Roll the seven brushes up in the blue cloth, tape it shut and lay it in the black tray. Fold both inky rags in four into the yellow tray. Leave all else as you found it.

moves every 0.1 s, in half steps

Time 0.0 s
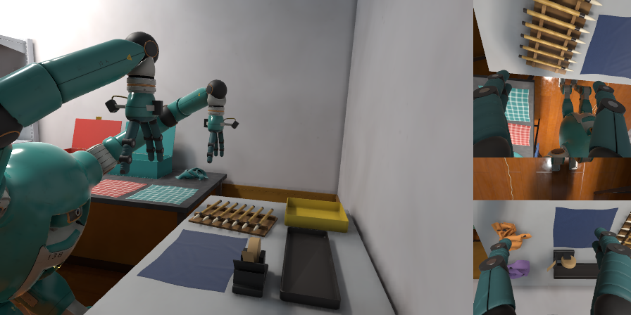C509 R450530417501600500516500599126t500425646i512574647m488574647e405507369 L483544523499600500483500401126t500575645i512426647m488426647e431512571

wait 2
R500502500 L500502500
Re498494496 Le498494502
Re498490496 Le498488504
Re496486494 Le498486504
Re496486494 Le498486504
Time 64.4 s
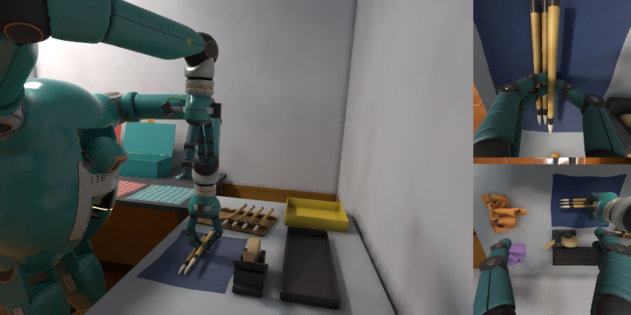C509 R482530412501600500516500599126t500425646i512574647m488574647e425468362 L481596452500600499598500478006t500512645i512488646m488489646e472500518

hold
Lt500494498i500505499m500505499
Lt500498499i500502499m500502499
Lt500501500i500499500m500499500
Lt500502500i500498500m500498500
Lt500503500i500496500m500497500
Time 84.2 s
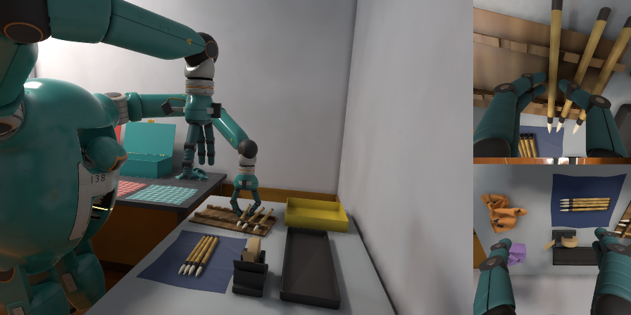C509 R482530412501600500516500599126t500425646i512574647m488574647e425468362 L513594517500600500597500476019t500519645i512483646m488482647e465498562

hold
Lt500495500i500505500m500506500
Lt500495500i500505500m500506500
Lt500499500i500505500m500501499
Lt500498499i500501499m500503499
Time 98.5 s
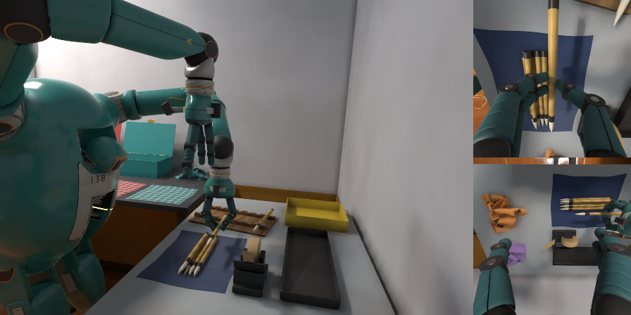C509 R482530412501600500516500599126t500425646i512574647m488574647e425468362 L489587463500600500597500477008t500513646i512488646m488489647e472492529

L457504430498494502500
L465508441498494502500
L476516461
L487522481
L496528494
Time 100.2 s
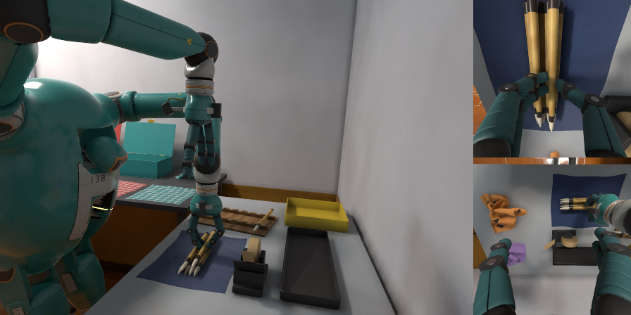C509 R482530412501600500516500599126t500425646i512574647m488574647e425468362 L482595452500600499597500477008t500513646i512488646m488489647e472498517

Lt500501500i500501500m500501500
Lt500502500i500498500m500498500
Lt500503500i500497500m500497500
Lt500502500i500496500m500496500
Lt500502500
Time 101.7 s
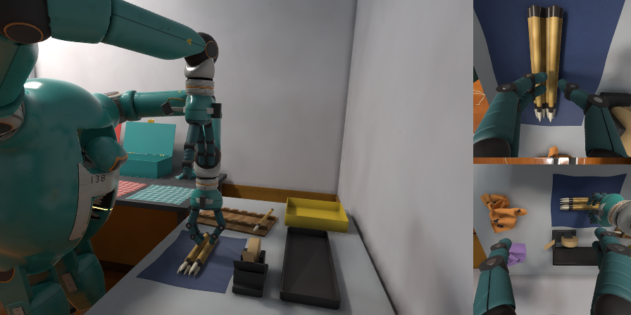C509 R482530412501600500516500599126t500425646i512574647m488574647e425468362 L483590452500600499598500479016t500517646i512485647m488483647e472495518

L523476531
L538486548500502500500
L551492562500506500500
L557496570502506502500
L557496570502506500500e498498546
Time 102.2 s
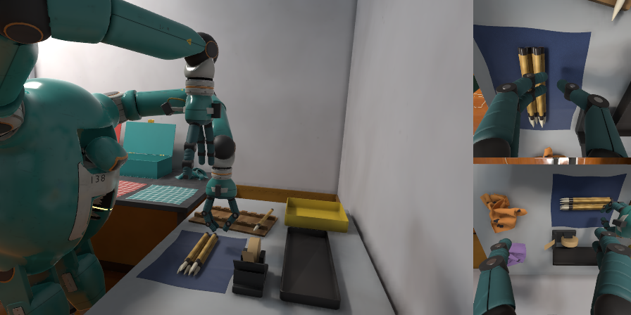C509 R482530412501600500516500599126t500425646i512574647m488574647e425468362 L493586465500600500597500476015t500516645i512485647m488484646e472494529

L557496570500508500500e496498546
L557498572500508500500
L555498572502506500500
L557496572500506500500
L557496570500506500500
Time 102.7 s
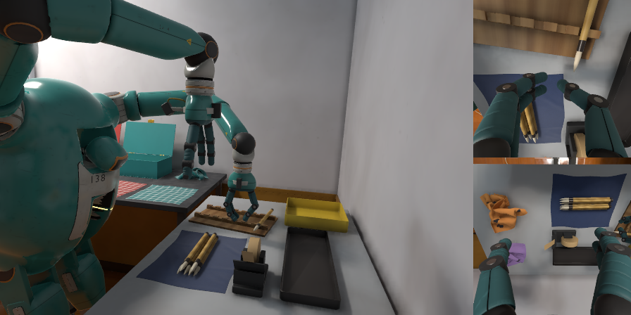C509 R482530412501600500516500599126t500425646i512574647m488574647e425468362 L509585484500600499595500470015t500516645i512485647m488484646e471495541

L555498572502506500500
L555498570502508498500
L555498568500508500500
L555498568500506500500
L549502560500504500500
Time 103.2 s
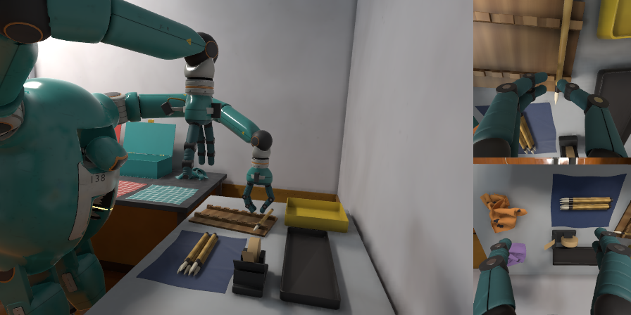C509 R482530412501600500516500599126t500425646i512574647m488574647e425468362 L524585503500600499593500464015t500516645i512485647m488484646e470499548

L536510546500504500500
L523518529
L513518513502502498500
L504514504
L500508500
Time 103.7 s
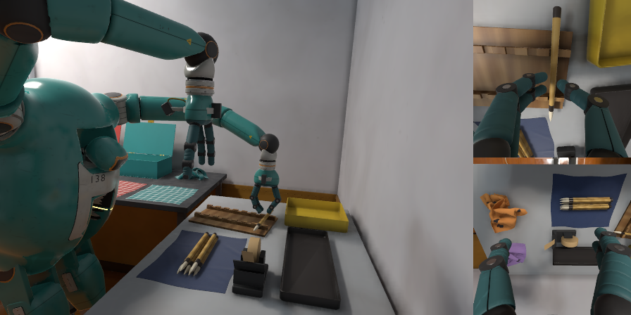C509 R482530412501600500516500599126t500425646i512574647m488574647e425468362 L530588510500600500592500461015t500516645i512485647m488484646e471503547

hold
hold
hold
L500504500t500503500i500497500m500497500
L500508500
L500514500i500497500m500498500
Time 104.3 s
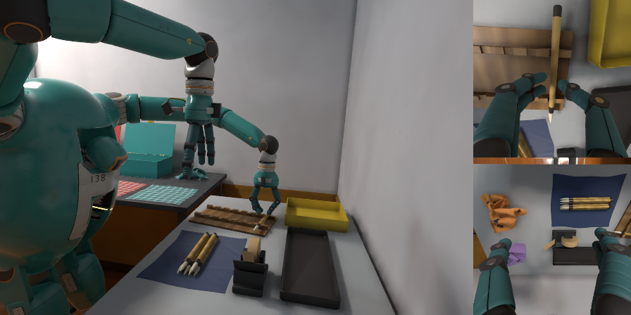C509 R482530412501600500516500599126t500425646i512574647m488574647e425468362 L530590510500600500592500461018t500518645i512483647m488482646e471504547

L502518500
L502522500
L500522500
L500516498
L500510500
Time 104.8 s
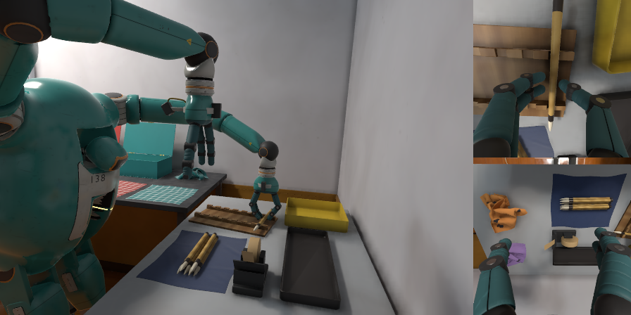C509 R482530412501600500516500599126t500425646i512574647m488574647e425468362 L530595510500600500592500461021t500519645i512482647m488482647e471507546

hold
L500502500
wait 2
Lt500496500i500505500m500505500
hold
Lt500496500i500505500m500505500
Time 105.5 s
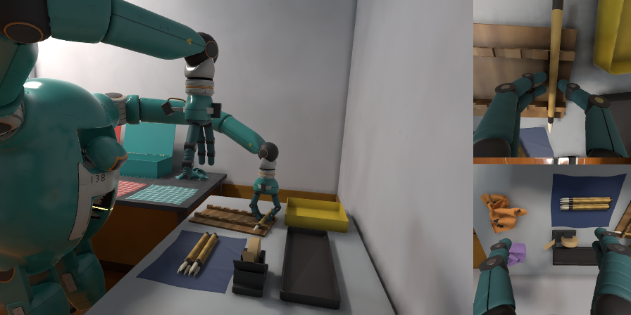C509 R482530412501600500516500599126t500425646i512574647m488574647e425468362 L530595510500600500592500461015t500517645i512485647m488485647e471508546

Lt500496500i500505500m500505500
Lt500496500i500505500m500505500
Lt500501500i500505500m500505500
Lt500498499i500502499m500502499
Lt500494498i500504498m500503498
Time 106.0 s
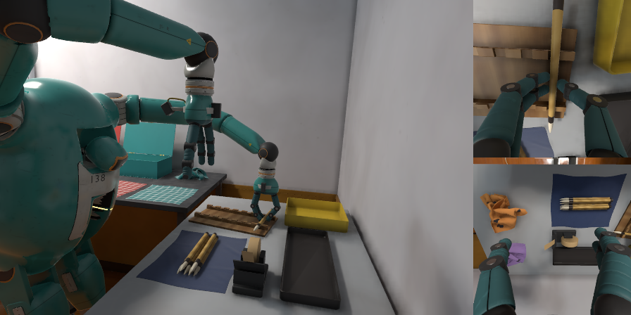C509 R482530412501600500516500599126t500425646i512574647m488574647e425468362 L530595510500600500592500461010t500516646i512489647m488489647e471508546

Lt500490496i500505497m500505497
hold
Lt500491497i500506498m500507498
hold
hold
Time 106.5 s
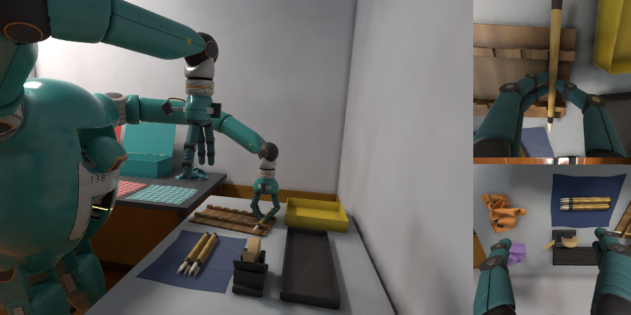C509 R482530412501600500516500599126t500425646i512574647m488574647e425468362 L530595510500600500592500461008t500513645i512488647m488488647e471508546

L500494500
L500488500
L500478500
L500470498
L494466492500498500500
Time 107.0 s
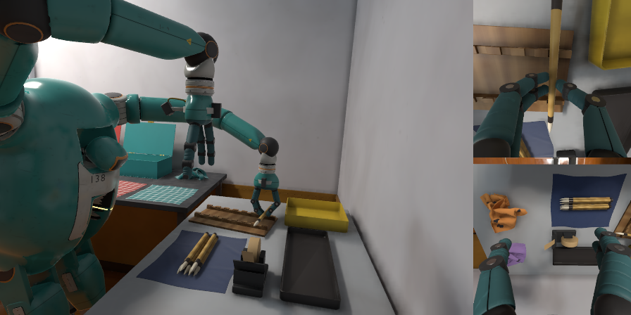C509 R482529412501600500516500599126t500425646i512574647m488574647e425468362 L530590509500600500592500462008t500513645i512488647m488488647e471505547

L485470485
L471480467500498500500
L458488452500496500500e500472498
L449496440500494502500e502474490
L443498432498494502500e501478486
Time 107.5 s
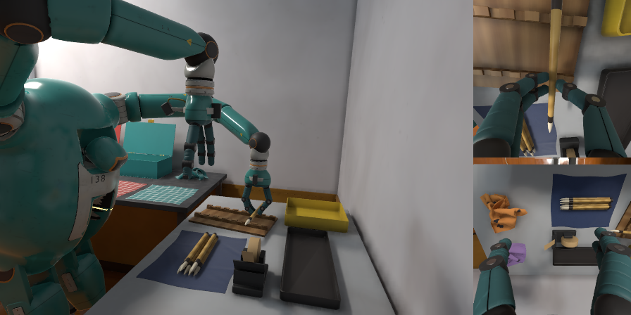C509 R482530412501600500516500599126t500425646i512574647m488574647e425468362 L520586498500600500594500465008t500513645i512488647m488488647e471498547

L441498429498494500500
L439496431500492500500
L439500431500492500500
L441500431500494500500
L441498431498494500500
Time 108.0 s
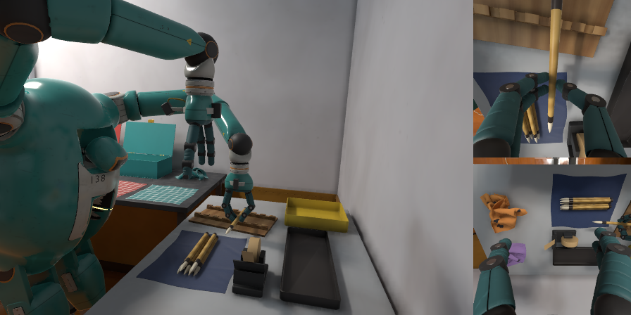C509 R482530412501600500516500599126t500425646i512574647m488574647e425468362 L505586481500600500596500471008t500513645i512488647m488488647e471494540

L439500431498494502500
L441498431500494502500
L439500431500494500500
L439498431498494500500
L443500434498494500500
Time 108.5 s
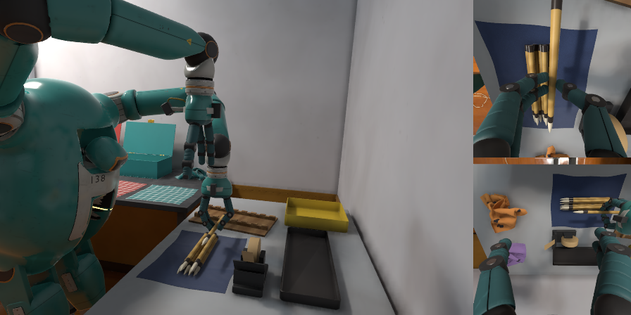C509 R482530412501600500516500599126t500425646i512574647m488574647e425468362 L488586463500600500597500477008t500513645i512488647m488488647e472492528

L449504442500494500500e498494446
L460508454500496500500
L475516471
L487524485500498502500
L496528496
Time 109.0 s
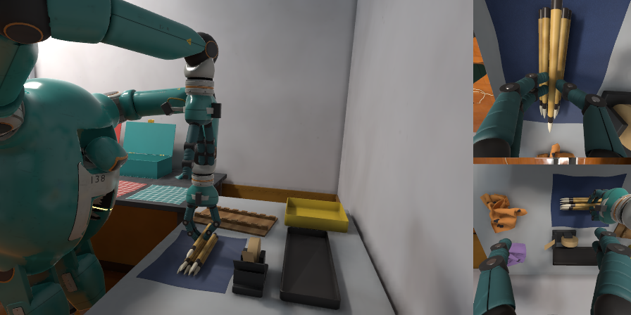C509 R482530412501600500516500599126t500425646i512574647m488574647e425468362 L479590452500600500598500480008t500513645i512488647m488488647e472493518

L498526500
L500518500
L500512500
hold
hold
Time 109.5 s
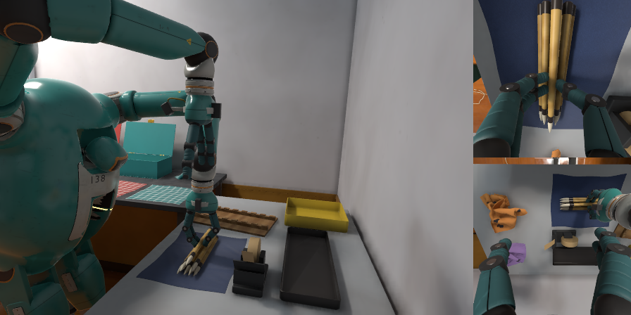C509 R482529412501600500516500599126t500425646i512574647m488574647e425468362 L479594453499600500598500480008t500513645i512488647m488488647e472496517

hold
L500500500t500496499i500504499m500504499
Lt500501500i500501500m500501500
Lt500501500i500498500m500498500
Lt500502500i500497500m500497500
Lt500502500
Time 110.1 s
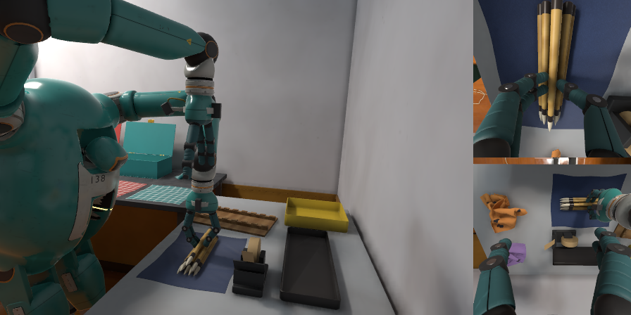C509 R482530412501600500516500599126t500425646i512574647m488574647e425468362 L479594453500600500598500480012t500516646i512486647m488486647e472496517

Li500498500
Lt500501500m500498500
hold
Lm500499499
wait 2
L500496500
L498492502
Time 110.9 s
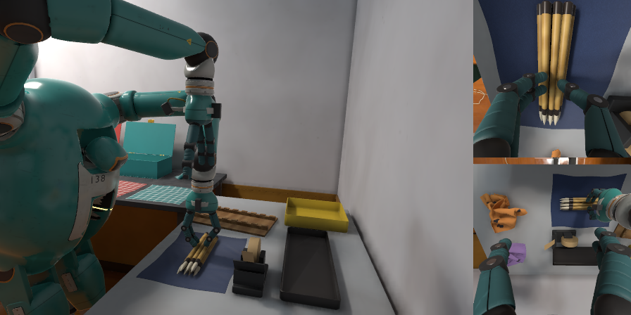C509 R482530412501600500516500599126t500425646i512574647m488574647e425468362 L479593453499600500598500480015t500517646i512485647m488484646e472496517

L496484506
L494478508
L494474506
L496476506
L496482504
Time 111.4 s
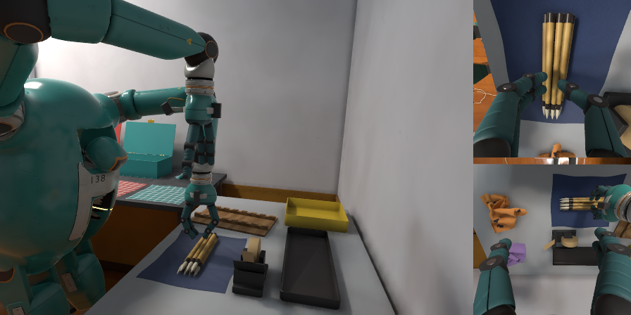C509 R482529412501600500516500599126t500425646i512574647m488574647e425468362 L478588454500600500598500480015t500517646i512485647m488484646e472492520

L498488504
hold
hold
hold
R496504502500496500500t500508500i500492500m500492500 L498498502t500506499i500493499m500494500
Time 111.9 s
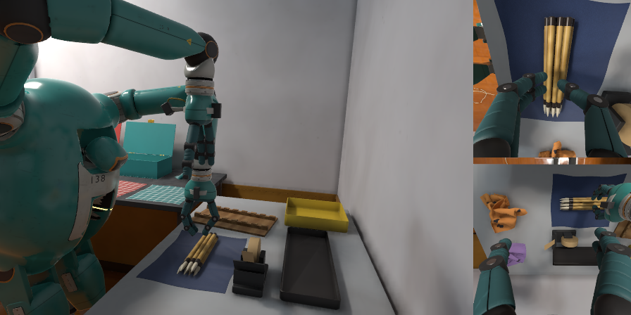C509 R482530412501600500516500599126t500425646i512573647m488573647e425468362 L477586455499600500598501480016t500517646i512485647m488484646e471491520

R492512504500490500500t500512500i500488500m500488500 L496498506
R486522509500480500500t500511500i500489500m500489500 L492500510500500498500t500505500
R483530513500474500500t500509499i500490499m500490499 L491500514
R479534515500470500500t500507500i500489500m500489500 L489500517
R479534515500468500500t500506500i500489500m500489500 L489500519
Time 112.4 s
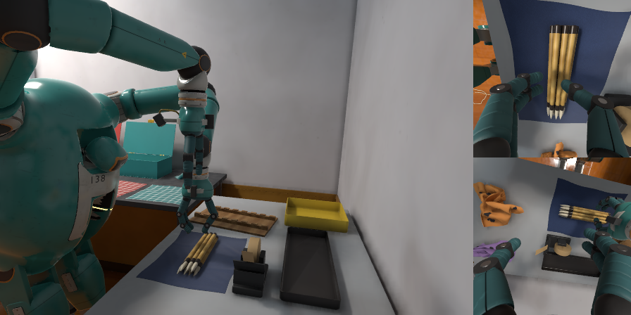C509 R477537415501600500494500600096t500441646i512555647m488555647e426470361 L475586458500600500598500480028t500523646i512478646m488478646e471489523

R477536517500466500500t500506500i500488500m500488500 L489500519500502500500
R477536517500466500500t500507500i500489500m500489500 L489498519
R477538517500466502500t500507500i500489500m500489500e504510498 L489498519
R479538515500466500500t500508500i500488500m500488500e506510500 L487500519
R479538515500466500500t500508500i500488500m500488500e506512500 L487500519
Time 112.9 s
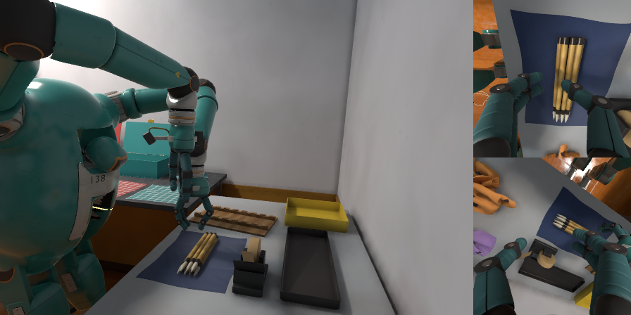C509 R471547419501600500463501593069t500452646i512538647m488538647e427474360 L472586463500600500598500480028t500523646i512478646m488478646e471487527

R477538515500466502500t500509500i500488500m500488500 L489500519
R477534517502466500500t500509500i500488500m500488500 L489498517500502500500
R477540517502468500500t500510500i500489500m500489500 L487502519
R477538515500468500500t500512500i500494500m500494500 L487500519
R477536517500466500500t500512500i500496500m500496500 L489498519
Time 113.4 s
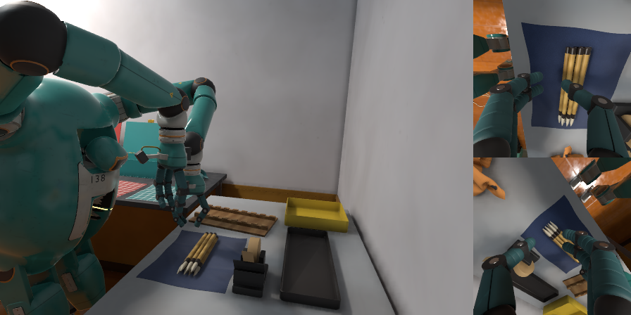C509 R465557424500600500436500577040t500467646i512524647m488524647e429479360 L469586468500600500598500479028t500523646i512478646m488478646e471486531

R477536517500466500500t500512500 L489500519
R479536515500466500500t500508498i500493498m500493498 L489500519
R479538515500466500500t500503500i500499500m500499500e512514507 L489498519e497490512
R477538517500466500500t500502500e512512509 L489498519e497488512
R477536517500466500500 L489500519500502500500
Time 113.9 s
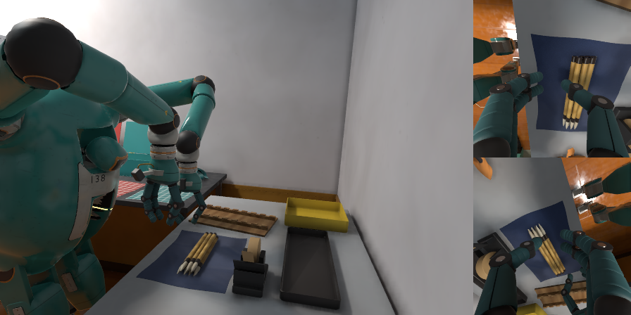C509 R459567428501600500415500552028t500476646i512521647m488521647e433483362 L466585474500600500598500479028t500523646i512478646m488478646e470484535

R479536515500468500500 L487500517
R477538515500468500500i500501500m500501500 L487500517
R477538515500468500500 L489500517
R481538513500472500500 L491504514
R486544511500478500500 L493510512
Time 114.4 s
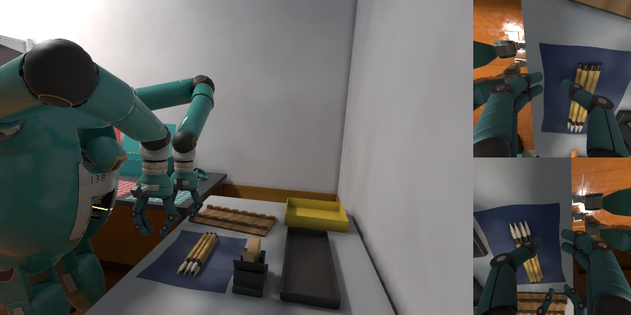C509 R453578432500600500404501526028t500477646i512522647m488522647e437489364 L463586478500600500598500478028t500523646i512478646m488478646e469483539

R492548506500488502500 L496518508
R496550502500496502500 L498522504
R500550500500498500500 L500524502
R500546500e508524508 L500524500
R500534500 L500518498
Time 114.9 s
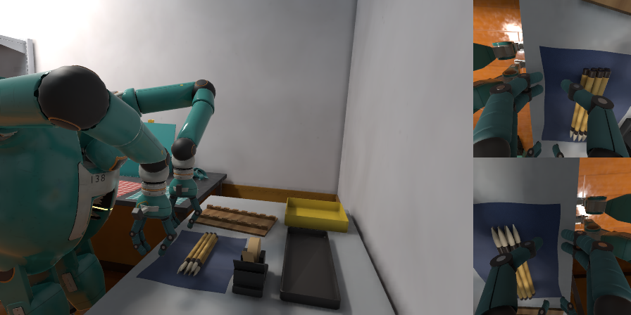C509 R453591432500600500402500522028t500477646i512522647m488522647e440498367 L462592479500600500598500478028t500523646i512478646m488478646e470487538

R500522500 L500510498
L500506500
hold
hold
hold
R500506500 L498506500
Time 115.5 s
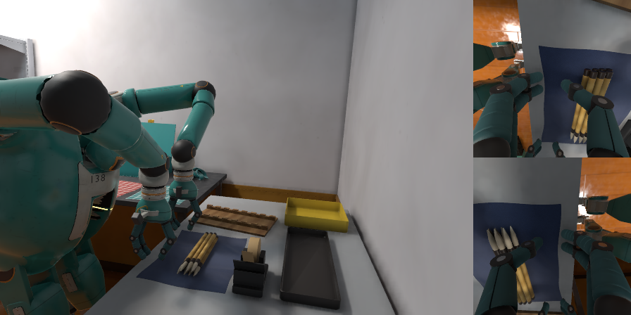C509 R453593432500600500402500522028t500477646i512522647m488522647e440500367 L462593479500600500598500478028t500523646i512478646m488478646e470488538

R500510500 L498512500
R498516500 L496520500
R498520502 L496524500
R498518502 L496522502
R500512500 L498516502e502506494
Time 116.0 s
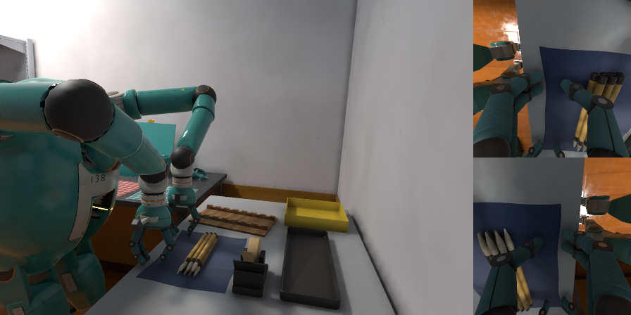C509 R452597433500600500402500522028t500477646i512522647m488522647e441503368 L461598479500600500598500478028t500523646i512478646m488478646e471492537

R500506498 L500508500
hold
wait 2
R500502500 L500502500
R500504500 L500504500
R500504500 L500504500
